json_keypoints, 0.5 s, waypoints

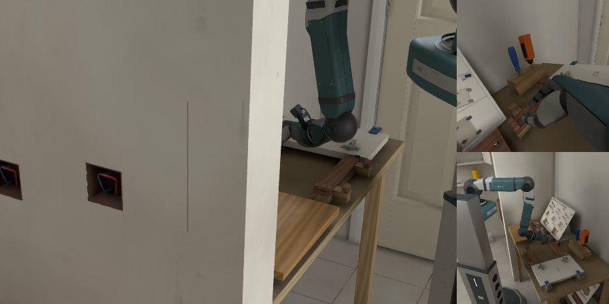R 273 -442 81, 73 -34 -59, -44 -90 -2, 9, tips 15 30 124, 15 64 125, 6 44 74. Base. Camera 1018 1067 825, -37 -84 -41, -92 39 2
{"arm": {"points": [185.0, -400.6, 152.1, 278.9, -429.1, 81.6, 266.4, -454.8, 81.1], "thumb": [15.1, 30.2, 124.5], "index": [15.2, 63.6, 125.1], "middle": [6.2, 43.9, 74.2]}, "base": [0.0, 0.0, 0.000]}

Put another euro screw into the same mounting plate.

{"arm": {"points": [251.5, -344.4, 135.0, 350.7, -353.4, 66.6, 343.6, -381.2, 66.0], "thumb": [15.1, 30.3, 124.6], "index": [14.9, 64.1, 125.1], "middle": [6.1, 43.8, 72.7]}, "base": [0.6, 0.0, 0.001]}
